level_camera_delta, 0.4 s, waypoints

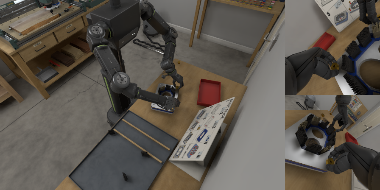R 152 970 673, 0 100 0, 58 0 81, 16, tips 14 24 104, 21 52 106, 5 54 105, -8 36 47, -18 35 43. L 211 970 856, 1 100 1, -89 1 45, 17, tips 12 -24 104, 20 -54 105, 5 -53 105, -8 -36 47, -18 -35 43. Base. Camera 1873, -4 78 63, 100 5 0

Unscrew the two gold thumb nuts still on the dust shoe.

R500498499500502500502t500499500i500501500m500501500r500499501l500500500 L500498499500502500502t500501500i500499500m500499500r501501500l500500500 B500500500
